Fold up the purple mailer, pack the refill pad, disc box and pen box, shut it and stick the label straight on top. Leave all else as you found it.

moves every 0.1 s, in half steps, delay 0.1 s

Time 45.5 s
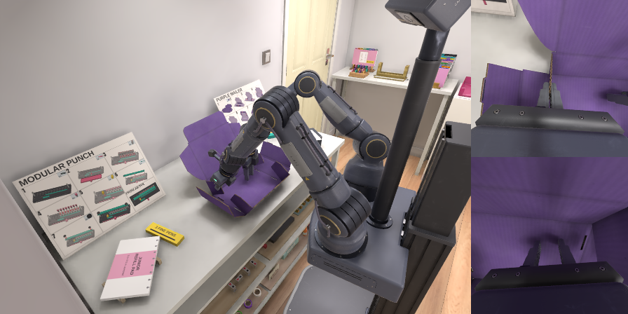C532 R508688505501600501550499586028e566577498 L474674471464588532566500575002e524563409

L502498499
R504498499500498500500
R505486496501488502500 L504508499501498504500
R508470493499474503500 L508516498
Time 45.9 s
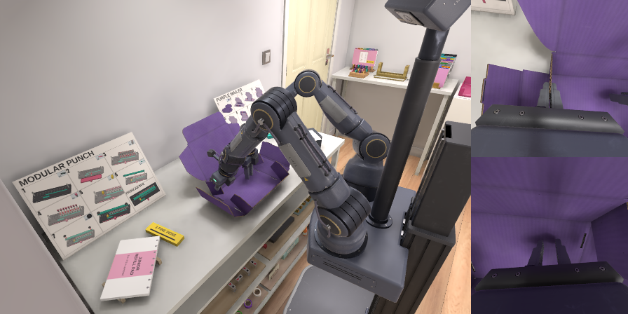C532 R508687505500600501550499587024e566576498 L474674471465588532566499575002e524563409

R514456491499466503500 L513522494
R516450491499466503500 L515528489
R515448489501466502500 L522538482495500497500
R515446489500464500500 L527550479486500488500
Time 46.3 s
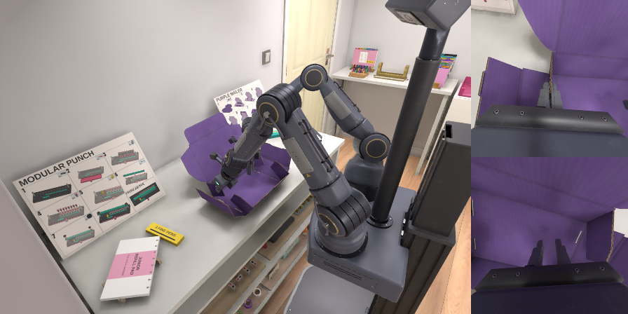C532 R510678503498600500530500595024e573571500 L475676470461585534565499576002e528563415

R515444489498464501500 L525556479481500481500
R518446490498466501500 L518560484483500480500
R528454497499466503500 L511542488487502485500
R539462504499466503500
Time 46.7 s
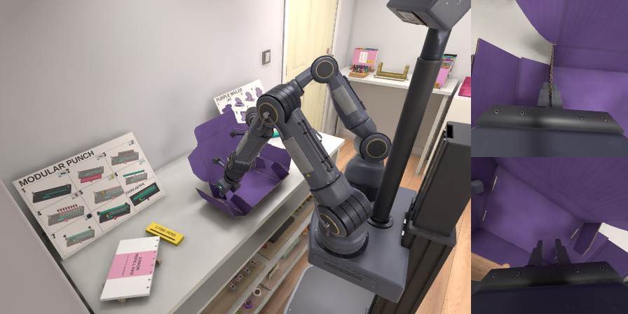C532 R513668501497600499507501600024e581565501 L478680467464588530565500576003e526565416

R550476511499466503500 L506522492491500490500
R554490516501466502500
R555496520500466500500
R555500520498466501500
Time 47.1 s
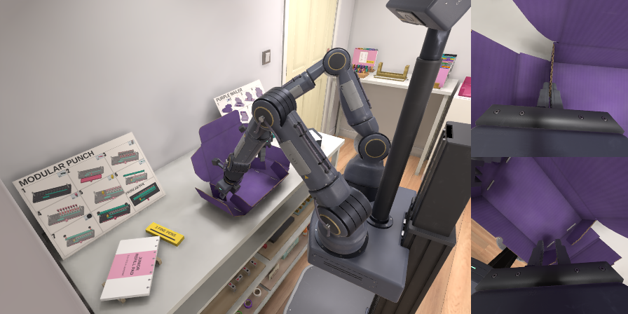C532 R522661502496600498481501598024e592560505 L479683467467590529566500575003e524565414

R553504521499466503500
R548508518499466503500
R533516512498466501500
R519522506500466500500
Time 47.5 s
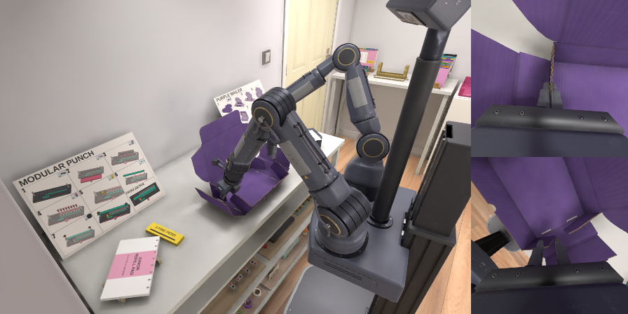C532 R535662507495600496453501588024e602558508 L479683467467590528566500575002e524565414

R509516501500478500500
hold
hold
R499512503
